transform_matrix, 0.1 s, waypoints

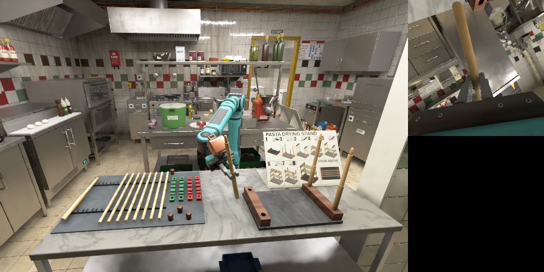R 650 -403 220, 97 5 -24, 2 96 29, 17. Base. Camera 1146 -753 589, -85 40 -34, 42 91 0
matrix: -0.241 0.025 0.970 0.650 0.283 0.958 0.046 -0.403 -0.928 0.285 -0.238 0.220; gripper: 0.017
base: 0.000 0.000 0.000

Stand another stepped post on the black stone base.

matrix: -0.175 -0.081 0.981 0.719 0.037 0.995 0.089 -0.317 -0.984 0.052 -0.171 0.213; gripper: 0.009
base: 0.001 -0.001 0.000
